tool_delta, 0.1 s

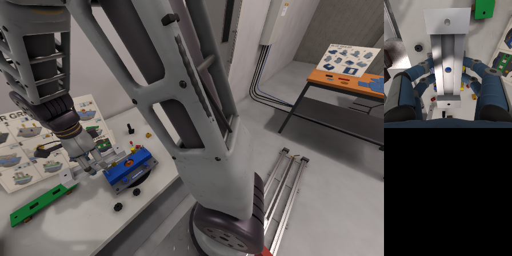R -346 408 272, -1 100 -1, -71 0 71, 49, tips 18 -32 146, 18 33 146, -18 33 146, -18 -32 146. Base. Camera 564, 0 66 75, 100 0 0

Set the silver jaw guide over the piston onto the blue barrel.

R444498496501499497485t500534486i500450475m500451476r500549476 B500500500
